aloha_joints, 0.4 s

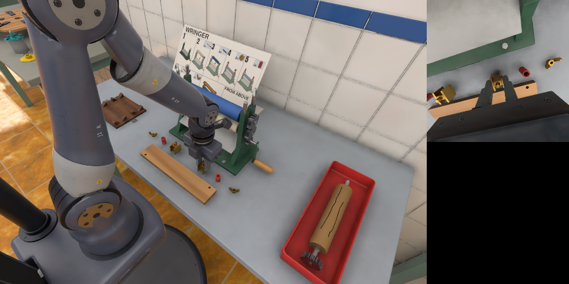R joints 11 23 117 0 40 -11, 365 -58 38, 1 0 -100, 0 -100 0, 24. Torso joints 393. Camera 42 -352 607, 54 43 -73, 63 -77 2
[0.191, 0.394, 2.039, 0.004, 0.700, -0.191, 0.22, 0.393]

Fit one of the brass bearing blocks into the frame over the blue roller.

[0.194, 0.240, 1.967, 0.004, 0.924, -0.194, 0.00, 0.393]
